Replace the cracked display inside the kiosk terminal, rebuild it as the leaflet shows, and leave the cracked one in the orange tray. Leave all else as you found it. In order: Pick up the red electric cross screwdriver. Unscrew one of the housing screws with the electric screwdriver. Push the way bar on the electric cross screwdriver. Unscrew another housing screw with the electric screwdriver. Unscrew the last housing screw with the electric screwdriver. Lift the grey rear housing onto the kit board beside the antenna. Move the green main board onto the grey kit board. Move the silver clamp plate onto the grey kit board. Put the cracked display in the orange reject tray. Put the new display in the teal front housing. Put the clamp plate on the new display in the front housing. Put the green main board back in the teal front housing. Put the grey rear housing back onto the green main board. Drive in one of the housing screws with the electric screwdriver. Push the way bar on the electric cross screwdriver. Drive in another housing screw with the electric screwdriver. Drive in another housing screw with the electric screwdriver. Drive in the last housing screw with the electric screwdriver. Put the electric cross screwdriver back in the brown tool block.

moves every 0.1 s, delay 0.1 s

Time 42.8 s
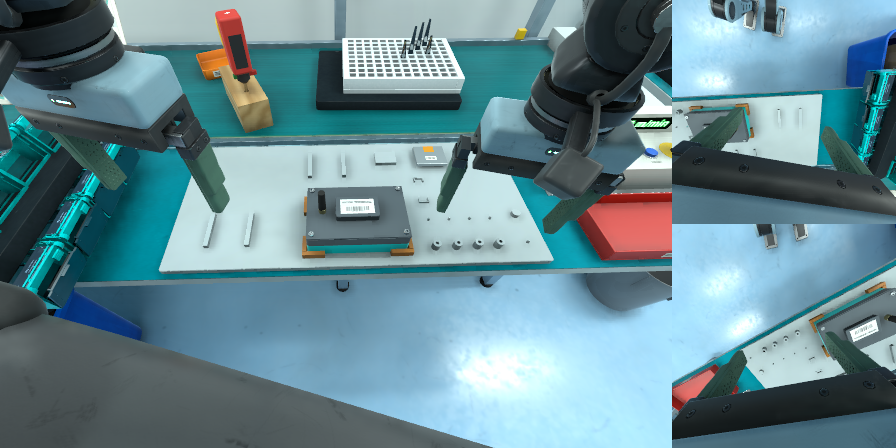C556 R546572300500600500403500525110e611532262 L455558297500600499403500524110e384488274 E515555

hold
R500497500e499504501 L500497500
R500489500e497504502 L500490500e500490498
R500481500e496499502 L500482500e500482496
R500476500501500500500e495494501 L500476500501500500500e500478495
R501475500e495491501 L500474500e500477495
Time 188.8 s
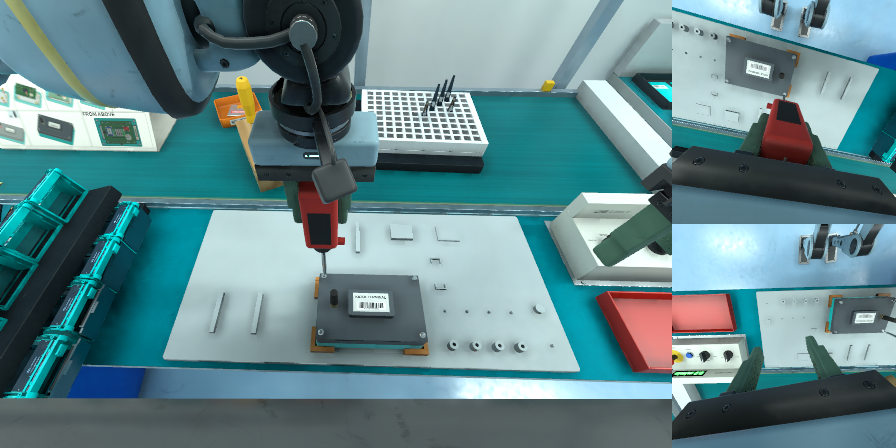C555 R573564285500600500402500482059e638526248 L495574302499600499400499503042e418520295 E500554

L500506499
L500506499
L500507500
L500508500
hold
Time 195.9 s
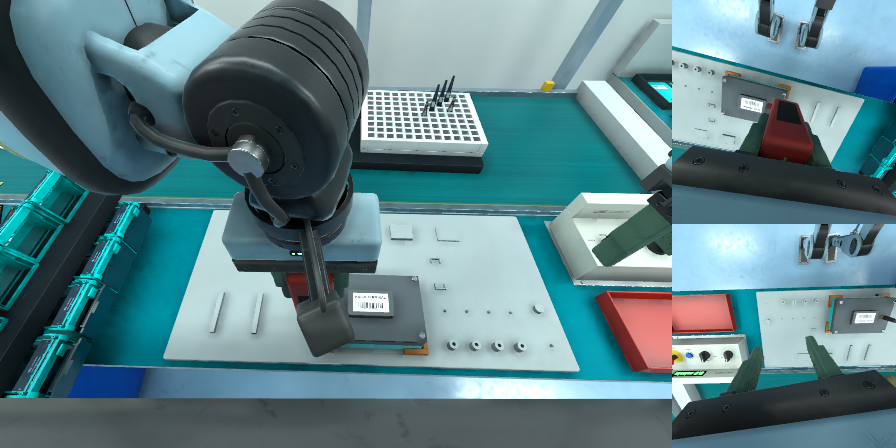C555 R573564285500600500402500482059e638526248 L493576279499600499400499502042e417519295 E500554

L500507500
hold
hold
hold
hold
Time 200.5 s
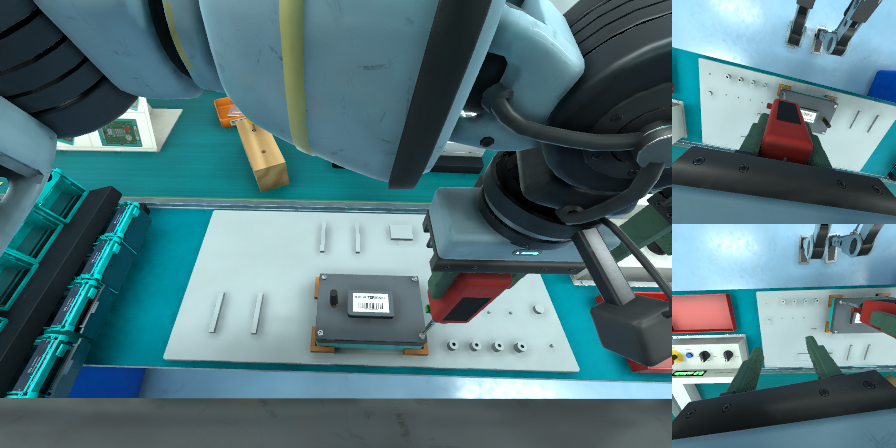C555 R573564285500600500402500482059e638526248 L531574278498600500400498503042e456516294 E500554

L500506500
L500506500
L500506500
L499506500
L499507500
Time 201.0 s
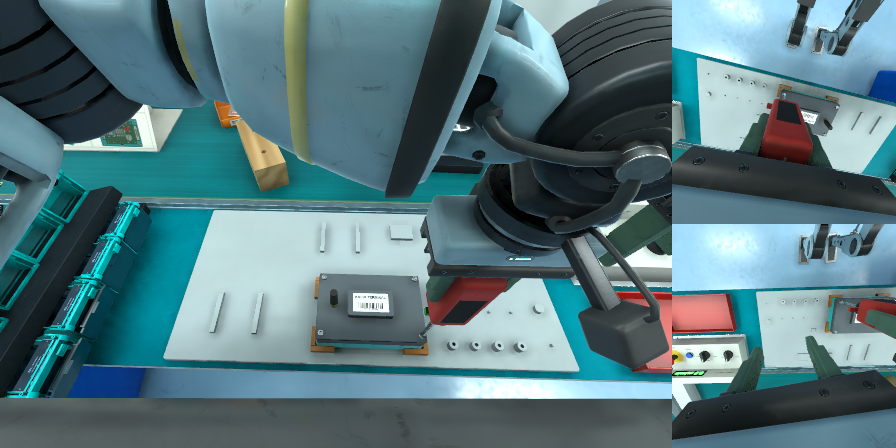C555 R573564285500600500402500482059e638526248 L531576278499600500400499503042e456518294 E500554

hold
hold
L500508500
hold
L500507500
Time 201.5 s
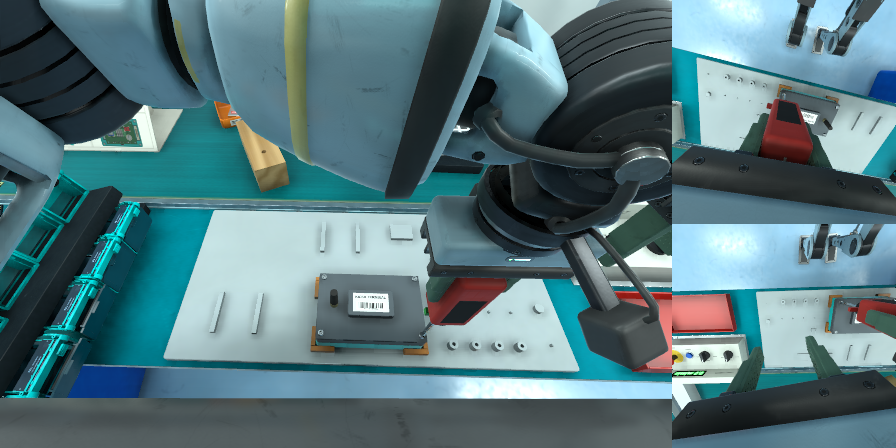C555 R573564285500600500402500482059e638526248 L531576278499600500400499503042e456518294 E500554

hold
L499507500
hold
hold
hold
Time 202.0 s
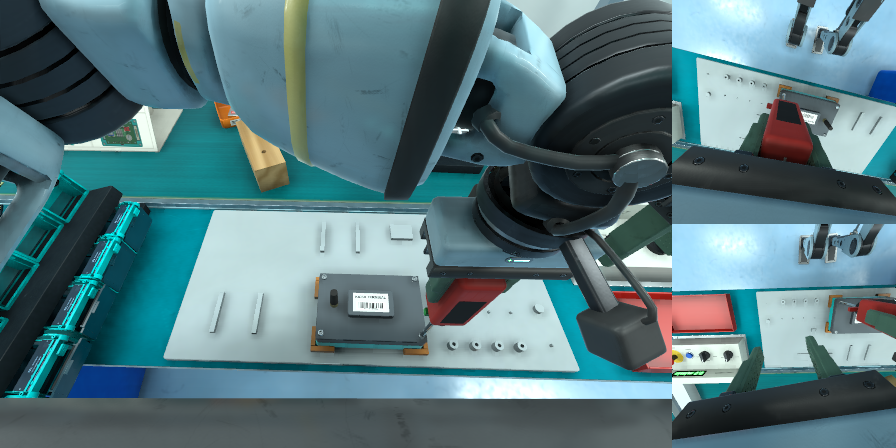C555 R573564285500600500402500482059e638526248 L531576278499600500400499503042e456518294 E500554

L500507500
hold
hold
L499507500
L499507500
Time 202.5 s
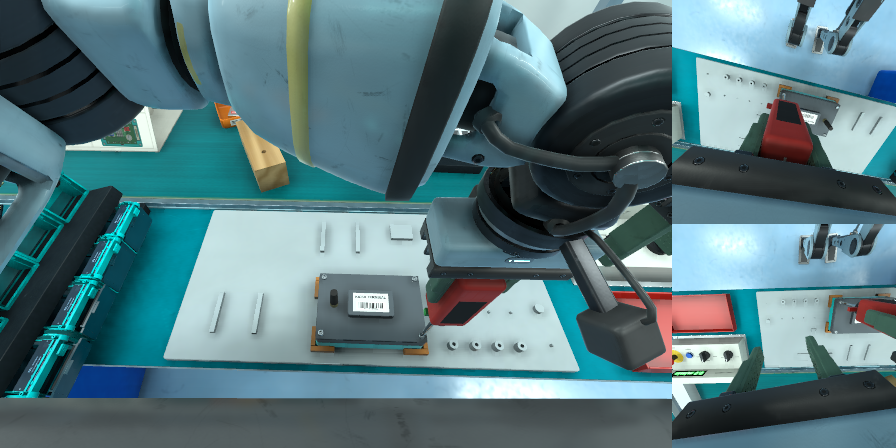C555 R573564285500600500402500482059e638526248 L531576278498600500400498503042e456518294 E500554

hold
L500507500
L500507500
hold
L499507500499500500500
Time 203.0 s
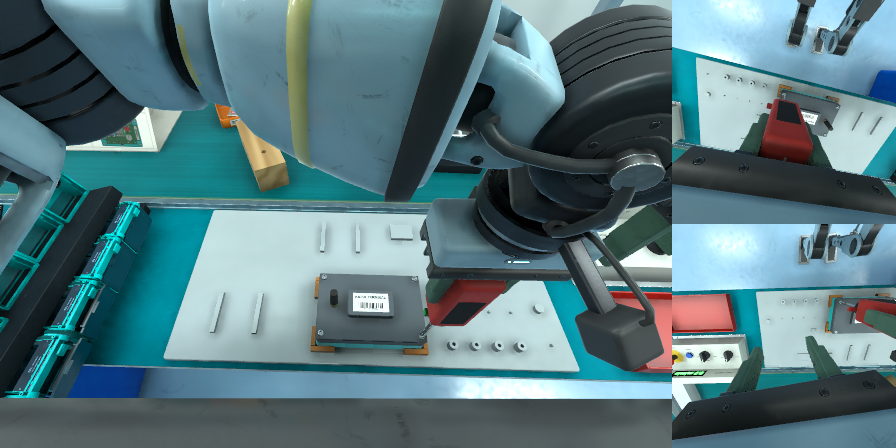C555 R573564285500600500402500482059e638526248 L531577278498600500400498503042e456518294 E500554

hold
L500507500
L500507500
hold
hold
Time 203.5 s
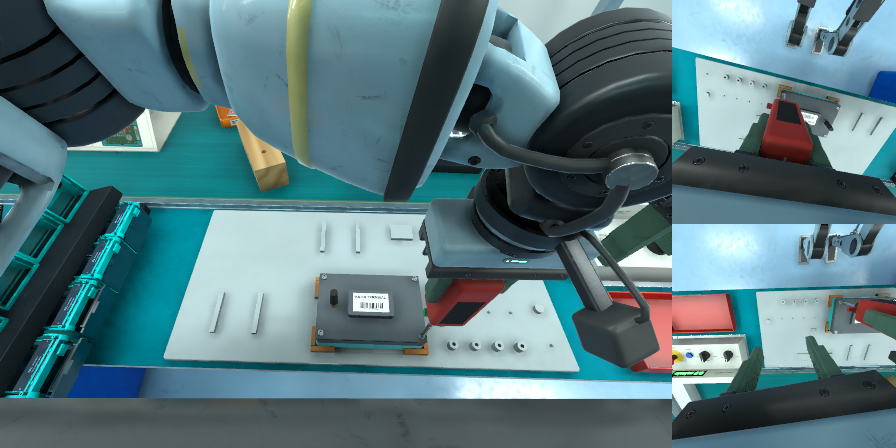C555 R573564285500600500402500482059e638526248 L531577278499600499400499503042e456519295 E500554

L499507500
hold
hold
hold
hold
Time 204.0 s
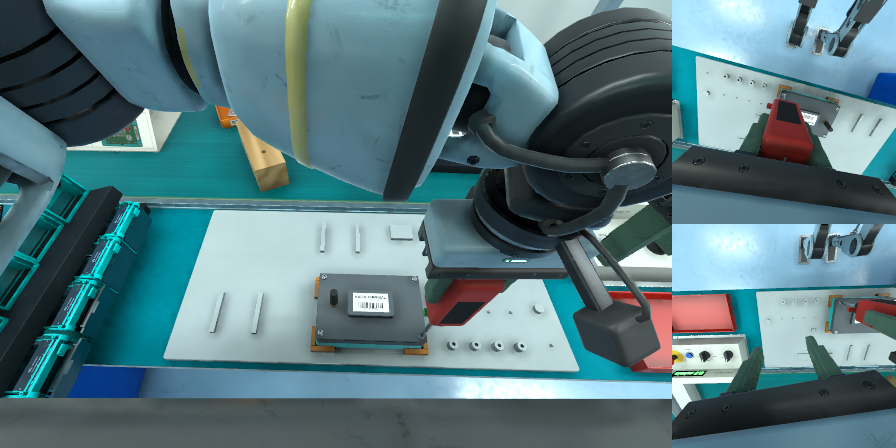C555 R573564285500600500402500482059e638526248 L531577278499600499400499501042e456519295 E500554

hold
hold
hold
L500503499500501500500
L500499499500499500500
L500494499
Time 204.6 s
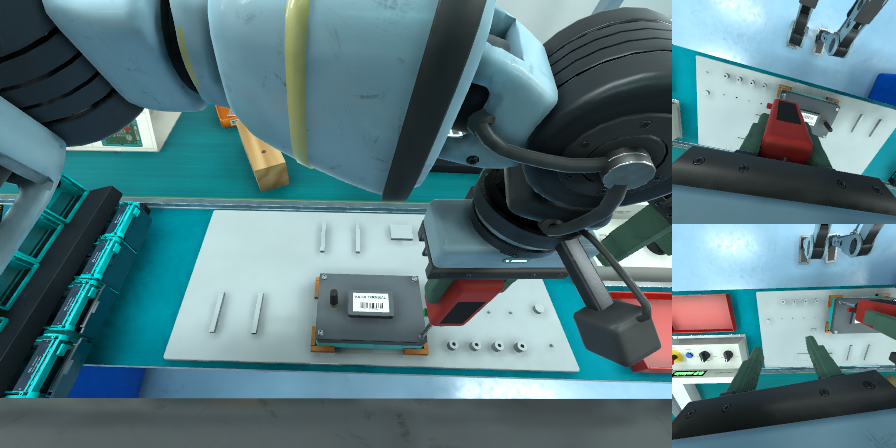C555 R573564285500600500402500482059e638526248 L531577278499600499400499500042e456518295 E500554

L500489502
L500485512
L500487525
L501492539500501500500
L501498547500502500500
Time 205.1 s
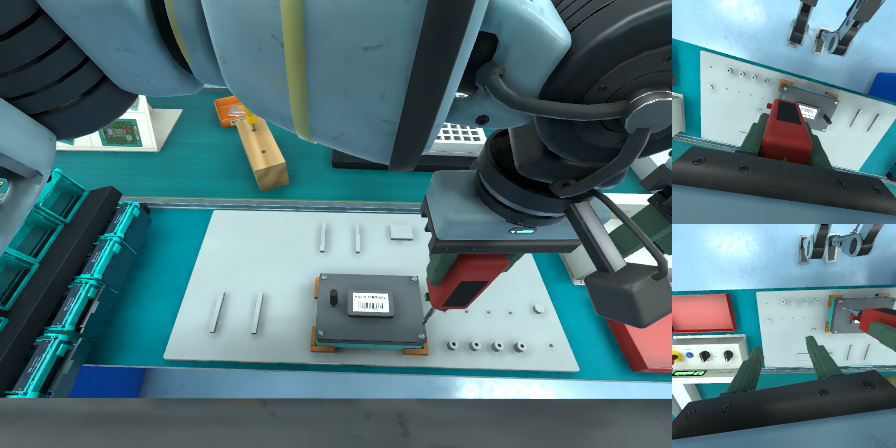C555 R573564285500600500402500482059e638526248 L531572283499600499400499500042e455517294 E500554

L501504540500502500500
L501507526
L501505512501501500500
hold
L500499500
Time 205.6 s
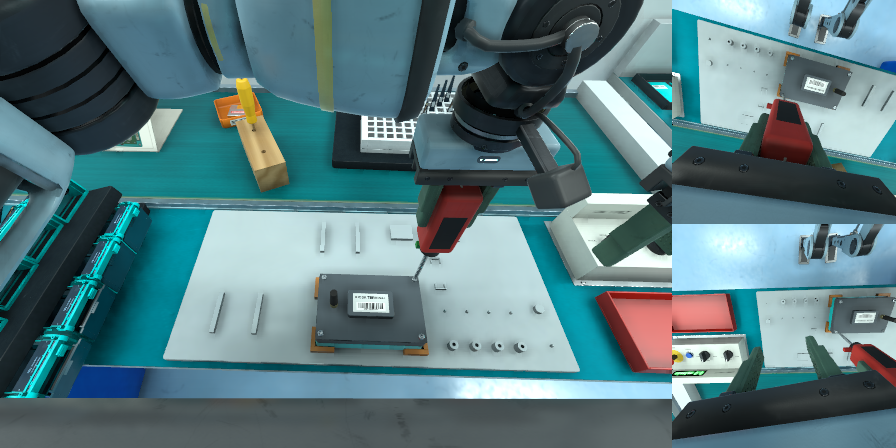C555 R573564285500600500402500482059e638526248 L532573300498600499400498502042e455521295 E500554

L500499500
hold
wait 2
L500501500
L500504500
L500506500
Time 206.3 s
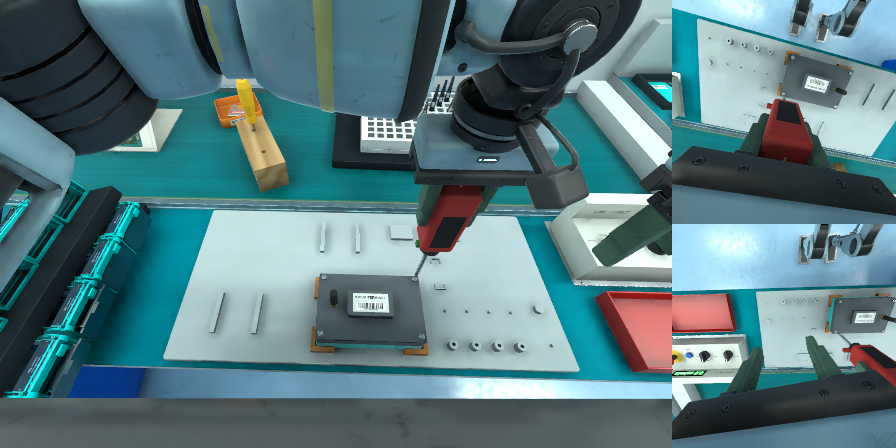C555 R573564285500600500402500482059e638526248 L532574300499600499400499503042e455521295 E500554

L500506500
L500506500
L499507500
L499508500
hold
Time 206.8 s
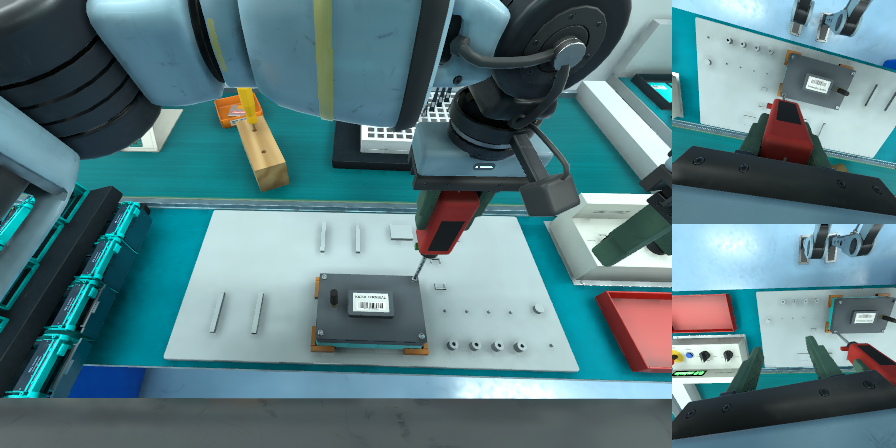C555 R573564285500600500402500482059e638526248 L532576301499600500400499503042e455522296 E500554

hold
hold
hold
hold
hold
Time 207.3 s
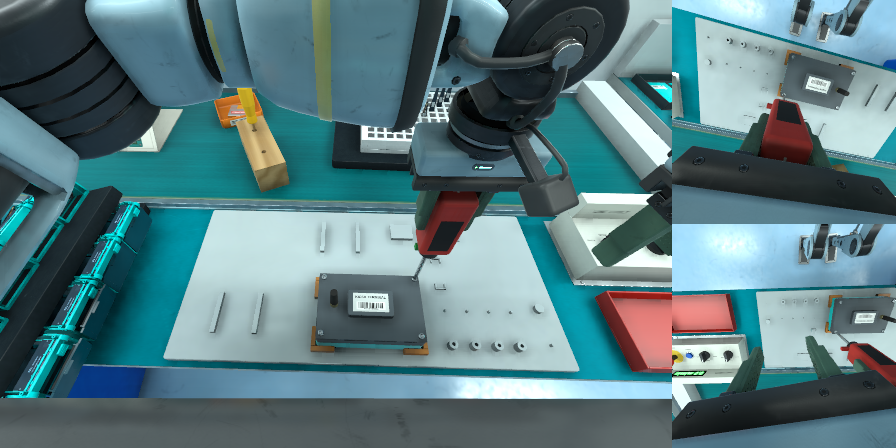C555 R573564285500600500402500482059e638526248 L532576301499600499400499503042e455522296 E500554

L500508500
hold
hold
hold
hold
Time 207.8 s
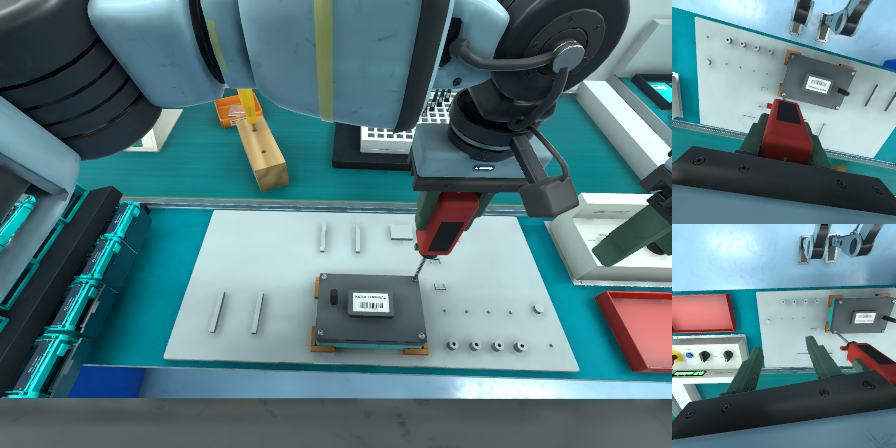C555 R573564285500600500402500482059e638526248 L532576301499600499400499503042e455522296 E500554

L499508500
hold
hold
L500508500
hold
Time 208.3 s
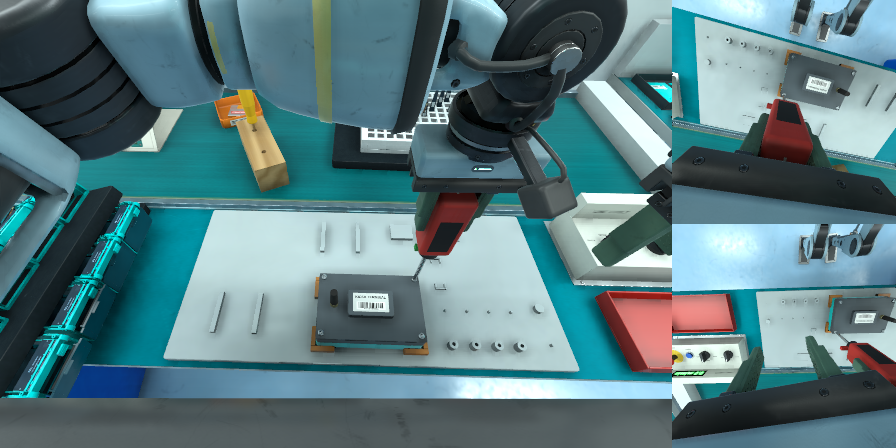C555 R573564285500600500402500482059e638526248 L532576301499600500400499503042e455522296 E500554

hold
L499508500
hold
hold
L500508500
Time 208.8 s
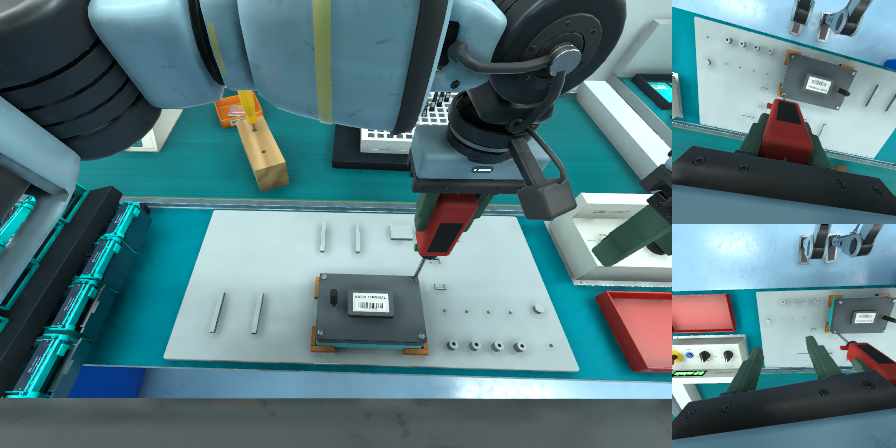C555 R573564285500600500402500482059e638526248 L532577301499600500400499503042e455523296 E500554

hold
L500508500
hold
L499509500
hold
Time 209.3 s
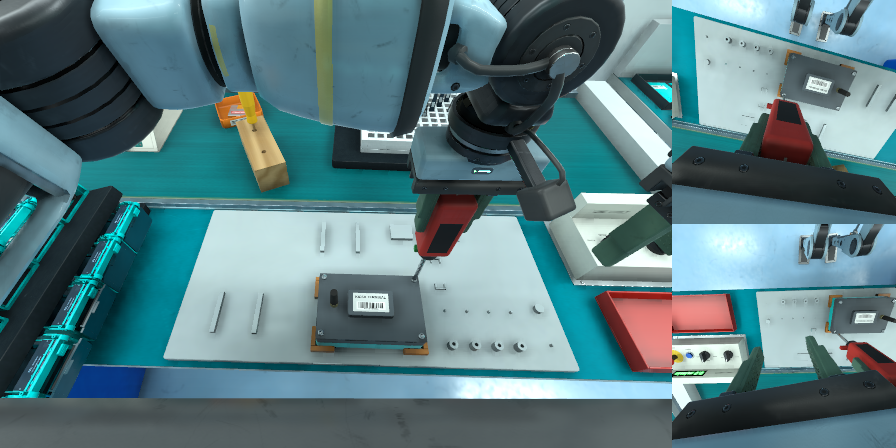C555 R573564285500600500402500482059e638526248 L532577301499600500400499503042e455523296 E500554

hold
hold
hold
hold
hold
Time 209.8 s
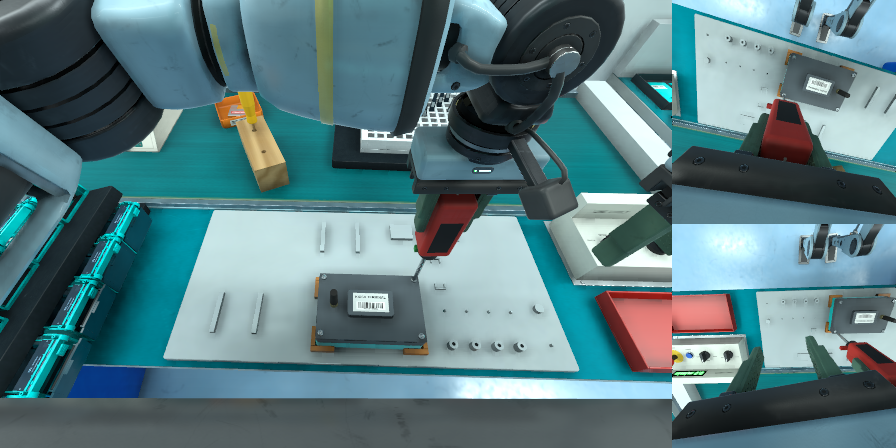C555 R573564285500600500402500482059e638526248 L532577301499600499400499501042e455523296 E500554

hold
hold
L500504500500500500500
L500500500500499500500
L500495500499499500500
L500488500
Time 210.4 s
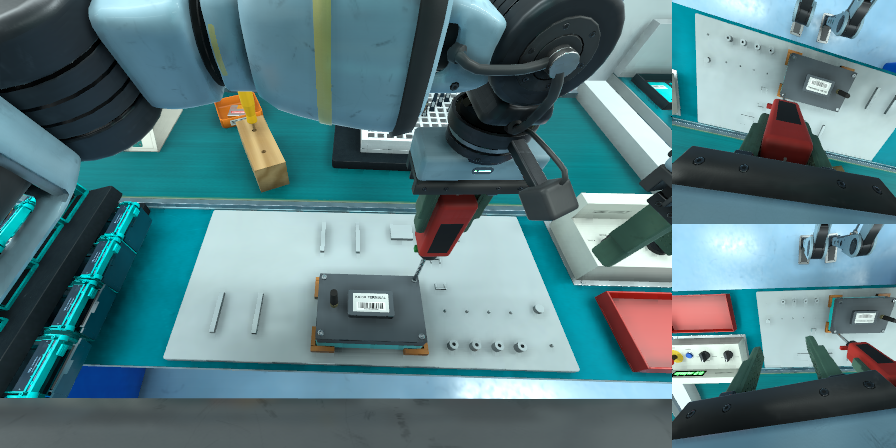C555 R573564285500600500402500482059e638526248 L532577300499600499400499500042e455523296 E500554

L500475500
L499465499
L494457499
L487455500500499500500
L471465499500497500500
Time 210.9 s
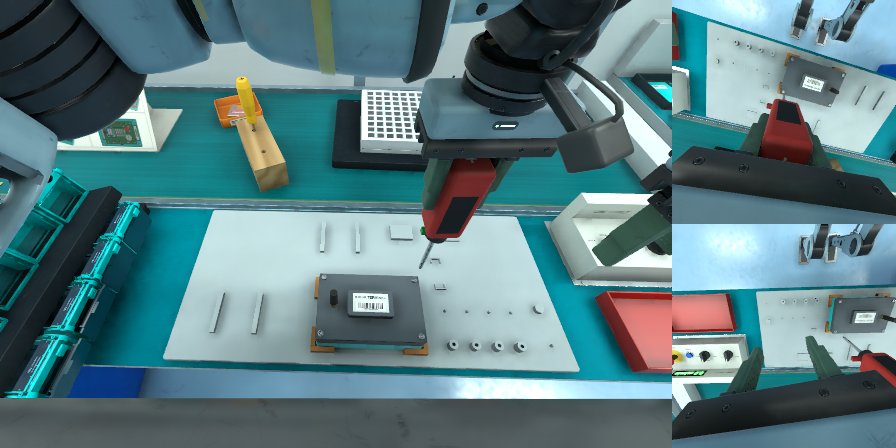C555 R573564285500600500402500483059e638526248 L531563300499600499400499500042e454516294 E500554

L457478498500496500500
L450487498500496500500e452491501
L448491498500496500500
L448493498500496500500
L448493498499496501500
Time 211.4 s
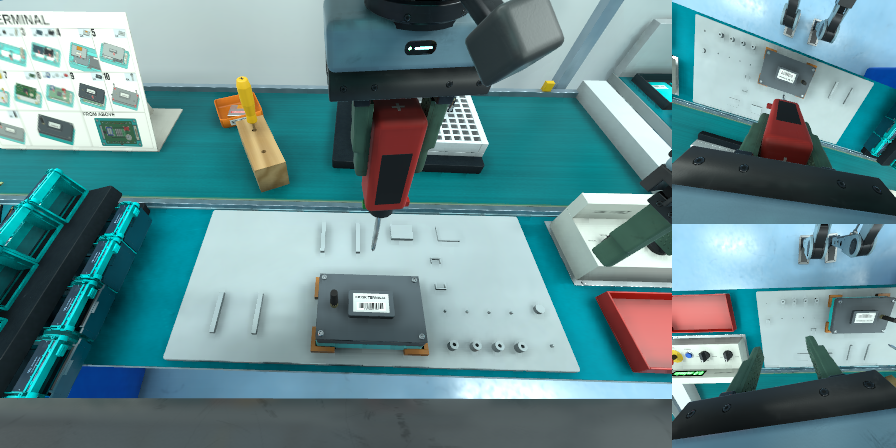C555 R573564285500600500402500482059e638526248 L509551300499600500400499493042e433510294 E500554

L448493498499496501500
L448493498500496500500e452500487
L448494498500496500500e451502484
L447493498499495501500e453498479
L448493498499495501500e454495474
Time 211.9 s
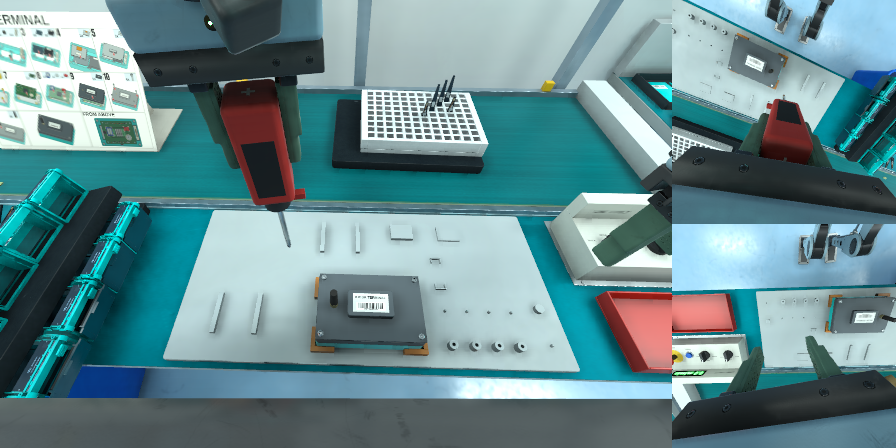C555 R573564285500600500402500482059e638526248 L481547299499600500401499485042e406511288 E500554

L448493498500496500500e456499472
L449493498500496500500e461505474
L452493499500496500500e465508475
L461494499500497500500e473507479
L471496499500498501500e481506484
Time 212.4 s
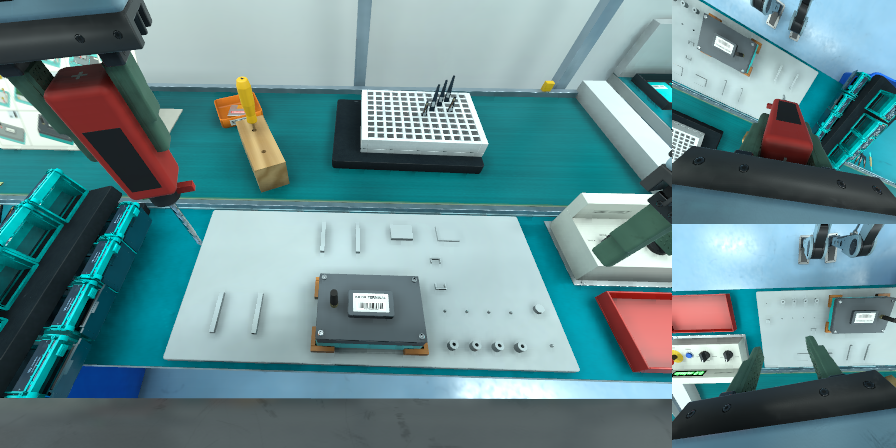C555 R573564285500600500402500482059e638526248 L453543298499600499403499477042e383512274 E500554

L484497499e490503491
Le497502498
hold
hold
B501500499
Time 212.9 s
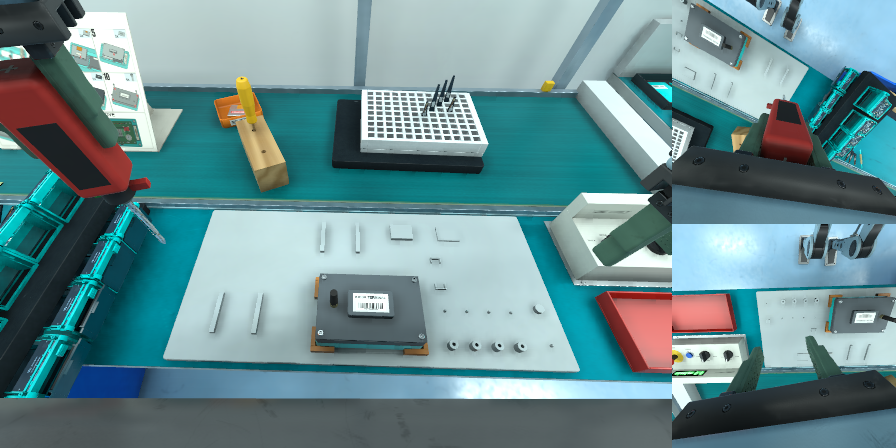C555 R573564285500600500402500483059e638526248 L445542298499600499403499475042e378514269 E500554

B510500489
B523500473
L501501504499500500500 B533500462
B532500463
B521500477
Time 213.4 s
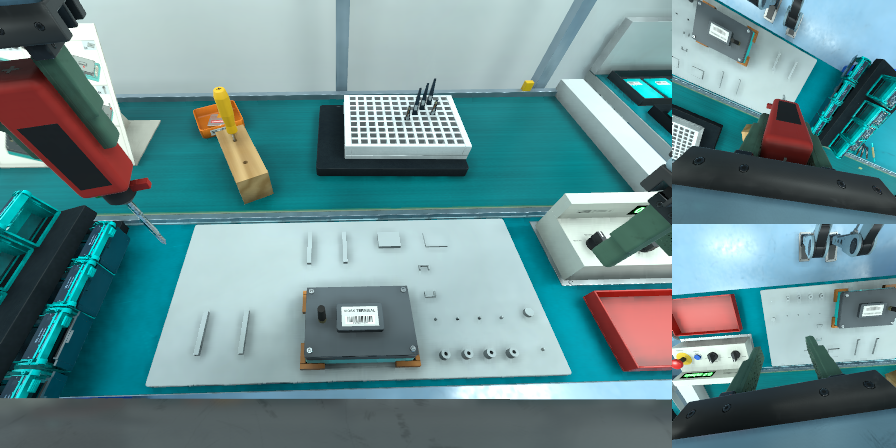C555 R573564285500600500402501483059e639526249 L445542298499600500403499475042e379514274 E500554

L500497496
hold
hold
hold
hold
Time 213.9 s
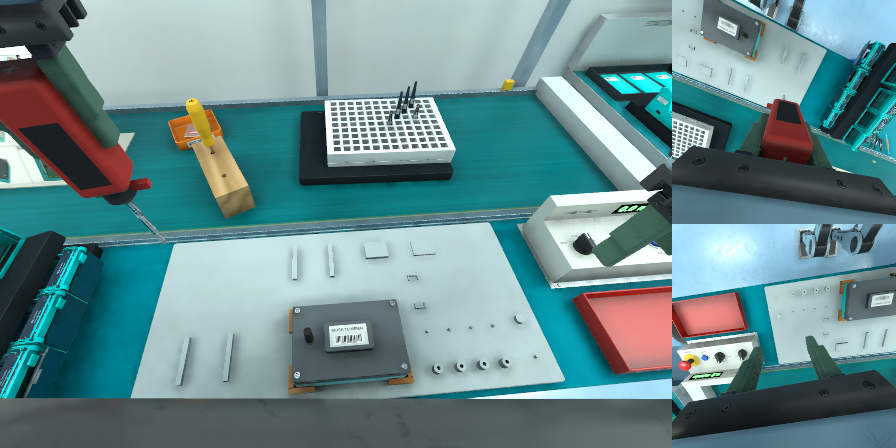C555 R573564285500600500402500482059e638526249 L445542298499600499403499475042e378514270 E500554

hold
hold
L498501513500498500500
L496505530500497500500e506498505
L495508542500495500500e509495507
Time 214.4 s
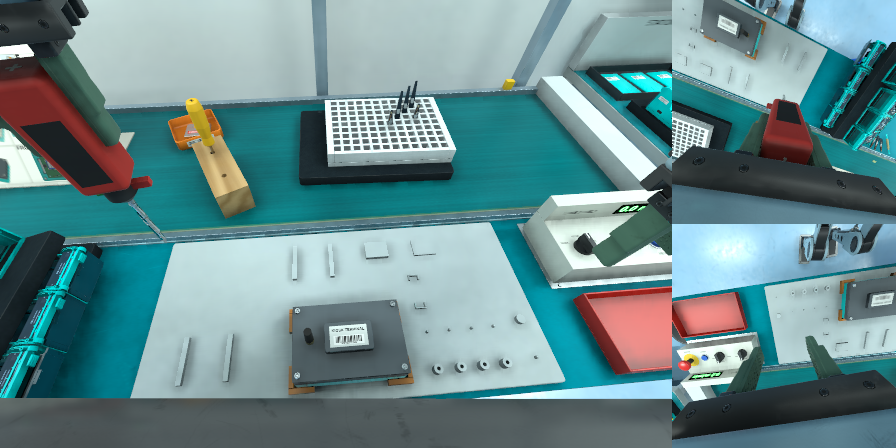C555 R573564285500600500402500482059e638526249 L444542300499600499403499474042e378514271 E500554

L494507548501494500500e512498511
L493507551501494500500e516502516
L493509552501494500500e518505518
L493509552501494500500e521503519
L493508552501494501500e525503520
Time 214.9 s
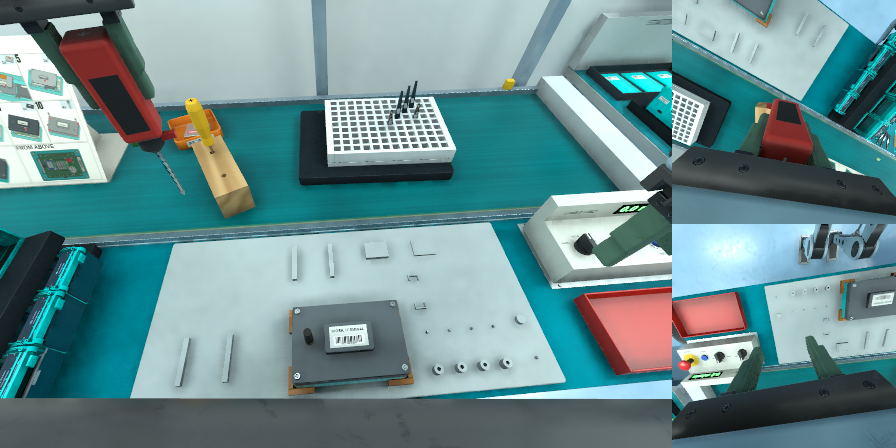C555 R573564285500600500402500482059e638526248 L441547326499600498407499464042e386514277 E500554

L493508552501494501500e528504520
L494510551501494500500e532504521
L494513546501495500500e532504519
L495520538501495501500
L497526524
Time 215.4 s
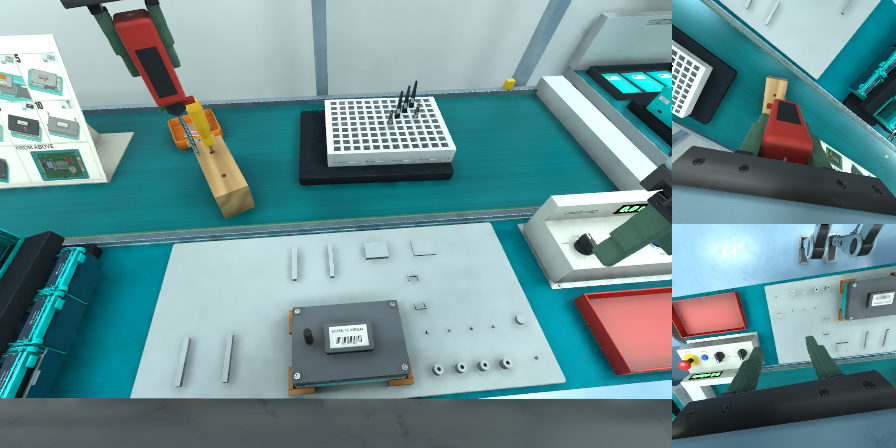C555 R573564285501600500402500482059e638526248 L438553353499600498411498454042e402517288 E500554

L498531511501499500500
L499530504
L500525501
L501514500
hold
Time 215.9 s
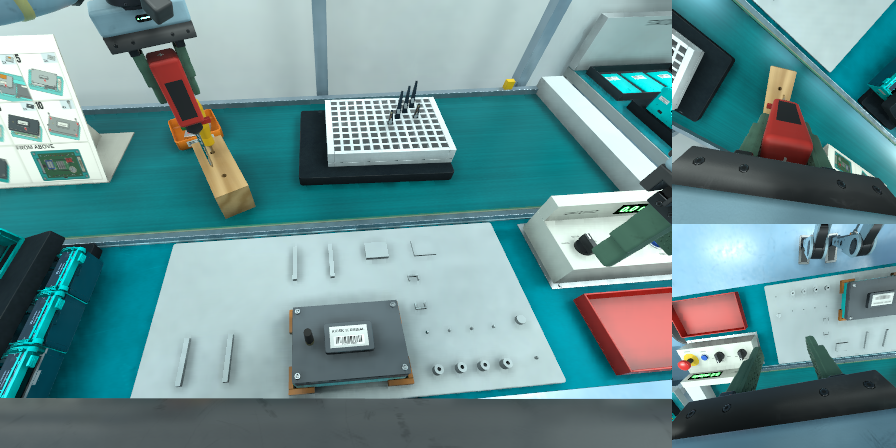C555 R573564285500600500402500482059e638526248 L437569360499600499412499452042e404524291 E500554

hold
L500499499
hold
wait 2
L501499500
L503500500
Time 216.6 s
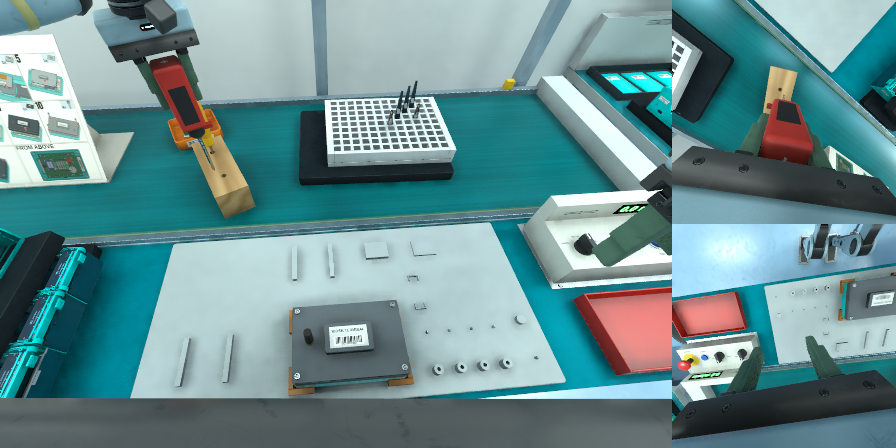C555 R573564285500600500402500482059e638526248 L437570360499600499412499452042e403525291 E500554

L505500499
L505500499
L505500499
L504500499
L504500500
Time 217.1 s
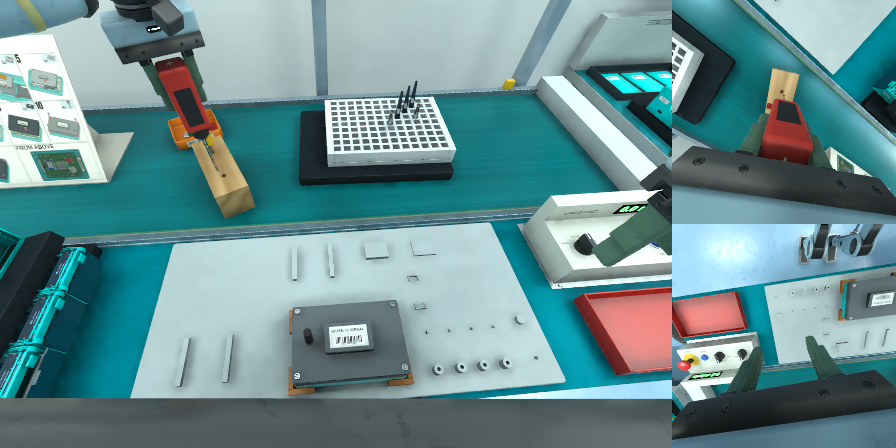C555 R573564285500600500402500482059e638526248 L439571360499600499412499452042e404525292 E500554

L505500500
L504502499
L502503499
L500504500
L500504500
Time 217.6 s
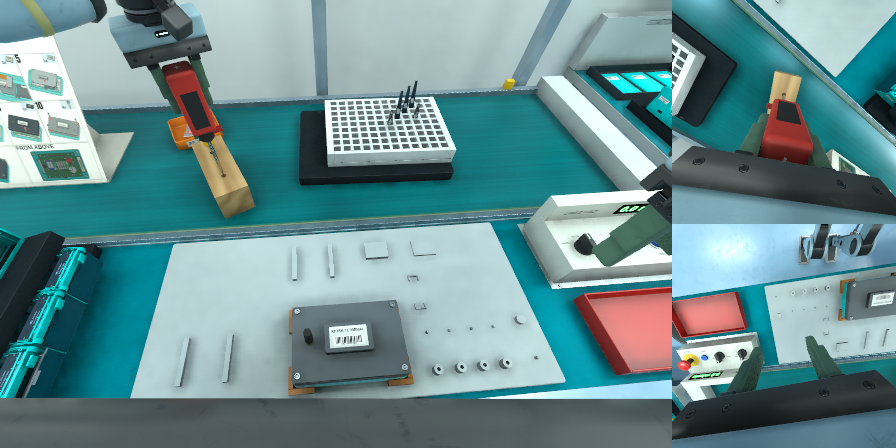C555 R573564285500600500402500482059e638526248 L441572360499600499412499452042e405526292 E500554

L500505500
L500505500
L500505499
L500504499
L500503500
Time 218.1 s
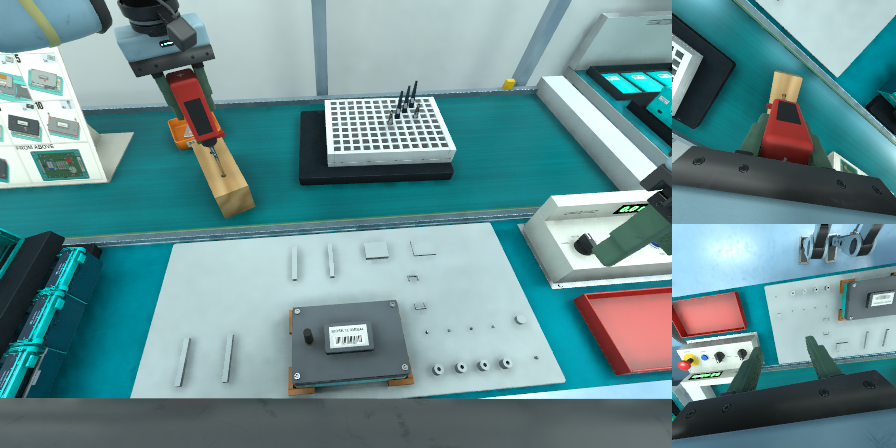C555 R573564285500600500402500482059e638526248 L441575360499600499412499452042e404527292 E500554

hold
hold
hold
L500511500
L500522500
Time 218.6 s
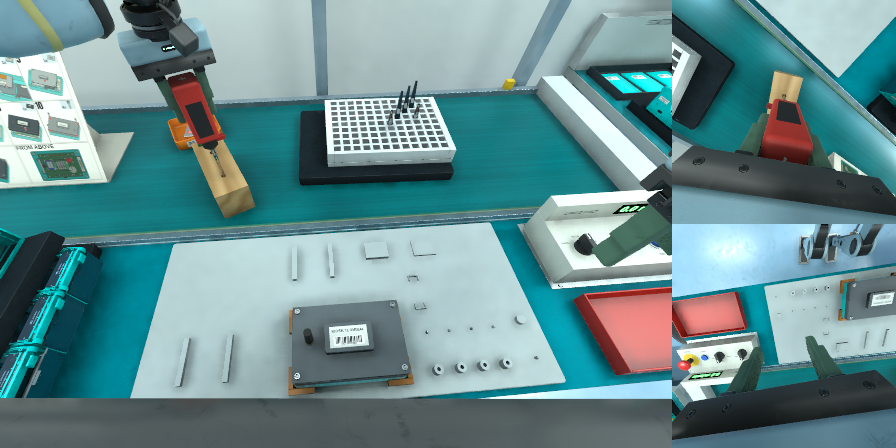C555 R573564285500600500402500482059e638526248 L441577360499600499412499452042e404528292 E500554

L499526499
L499523499
L500517500
L500510500
hold
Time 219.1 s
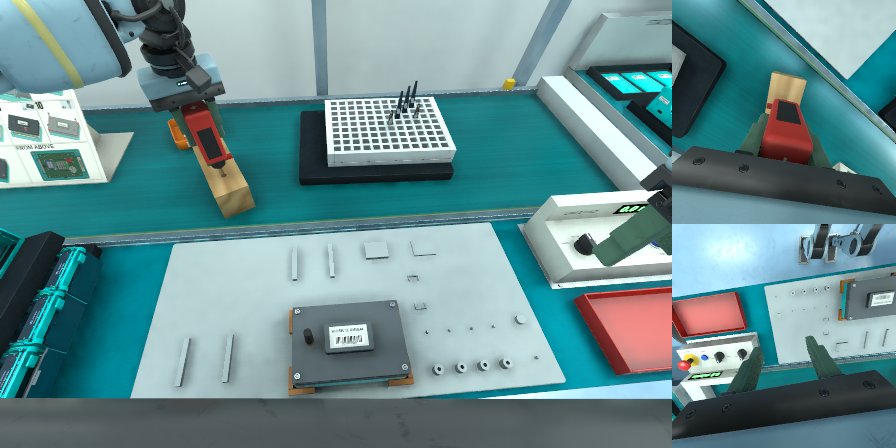C555 R573564285500600500402500482059e638526248 L441589360500600499412499452042e403534292 E500554

L500500500
hold
hold
L501500499500500501533
hold
hold
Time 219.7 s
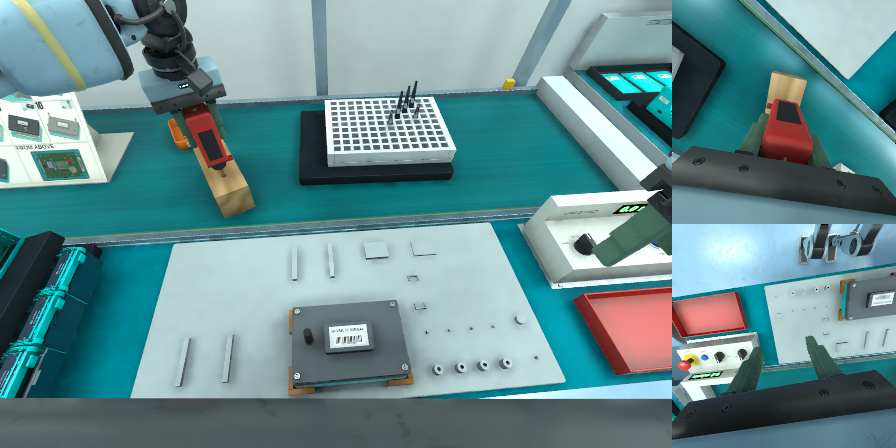C555 R573564285500600500402500482059e638526248 L441589360499600499412499452044e403534293 E500554

hold
hold
hold
L500498500
L500488500
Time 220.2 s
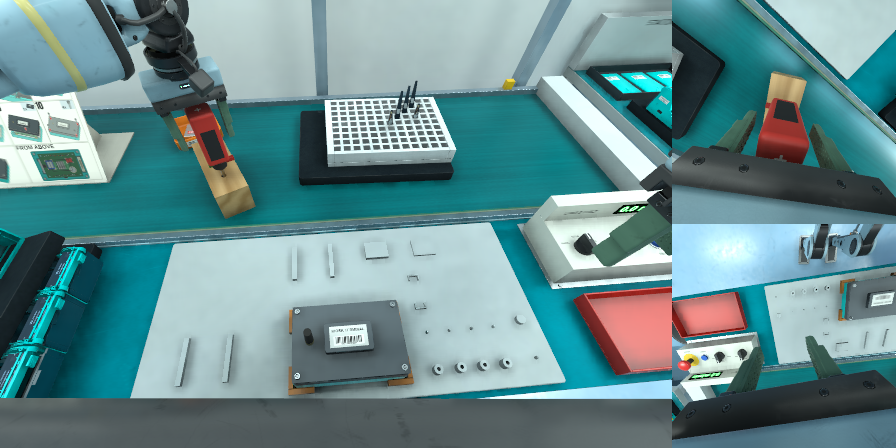C555 R573564285500600500402500482059e638526248 L441589360499600499412498452075e403534293 E500554

L500475500
L500466500
L500463500
L500460499
L500460496e503477496
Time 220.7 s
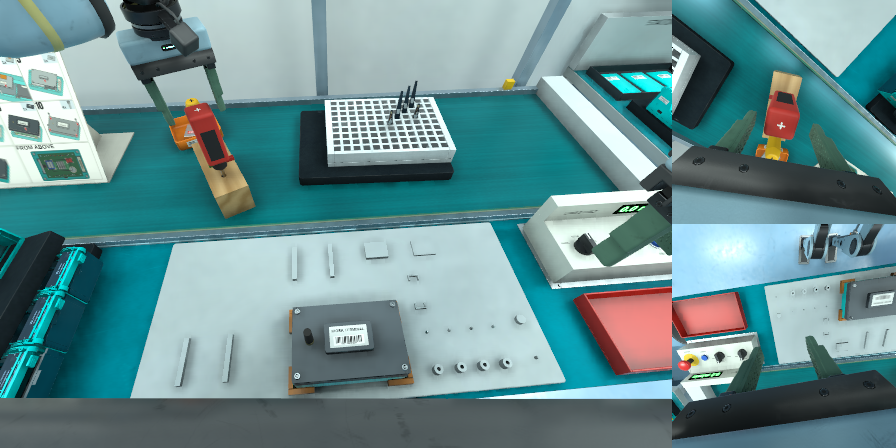C555 R573564285500600500402500482059e638526248 L441574360499600499412498452075e404528292 E500554

L501467484500500499500
L501476470
L500487461
L500494457
L501498456
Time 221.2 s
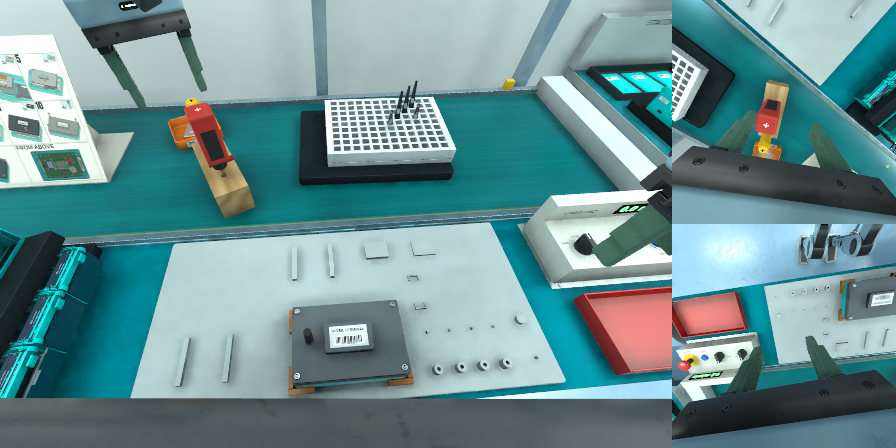C555 R573564285500600500402500482059e638526248 L441560348499600500413499452075e396520287 E500554

L501499458
L501499466
L500499475
L500500486
hold
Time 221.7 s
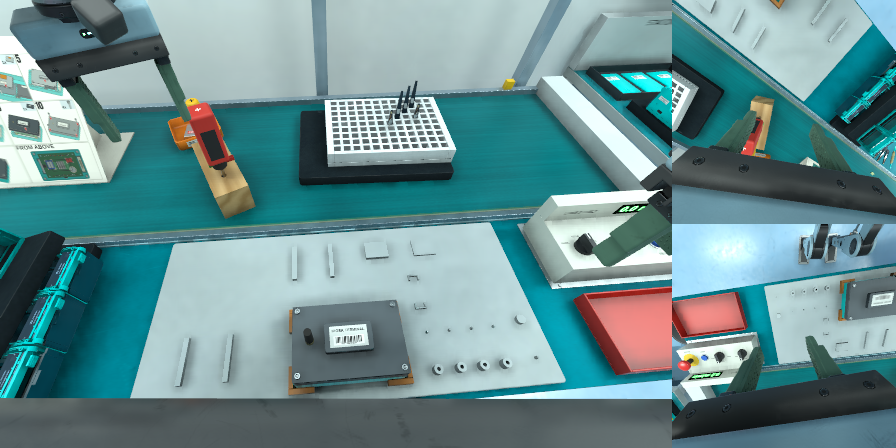C555 R573564285500600500402500482059e638526248 L441559328499600500413499451075e384520278 E500554

L500500500499500500500
hold
hold
hold
hold
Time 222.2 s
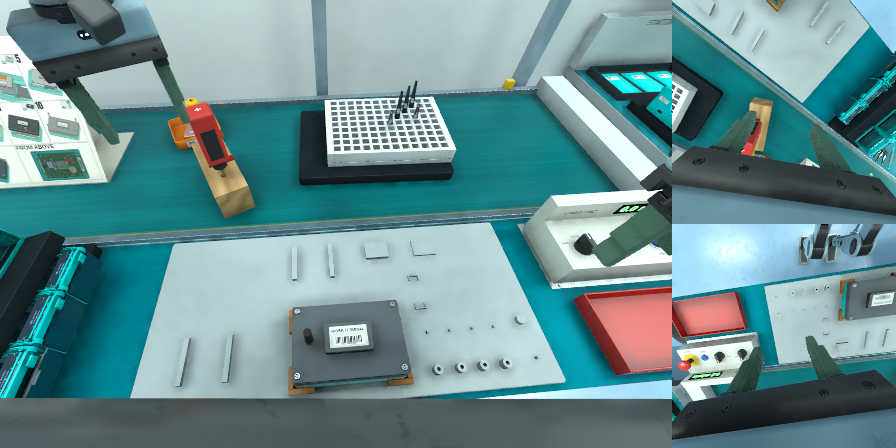C555 R573564285500600500402500482059e638526248 L441559327499600499413499451075e384520278 E500554

hold
hold
hold
hold
hold
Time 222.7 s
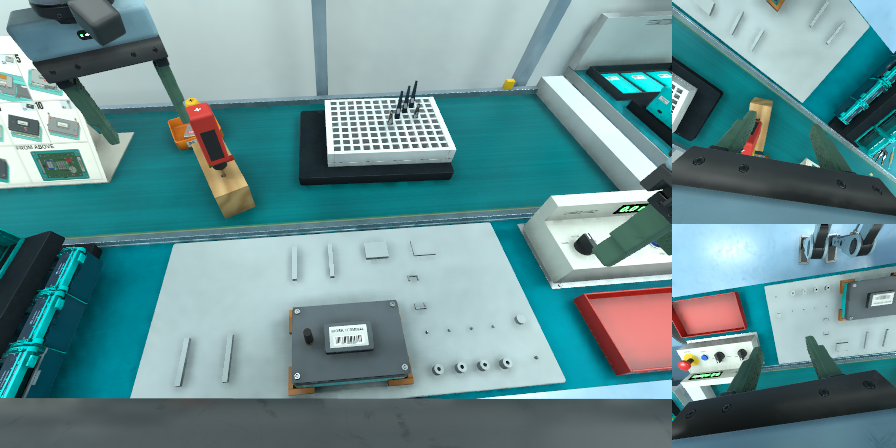C555 R573564285500600500402500482059e638526248 L441559327499600499413499451075e384520278 E500554

done
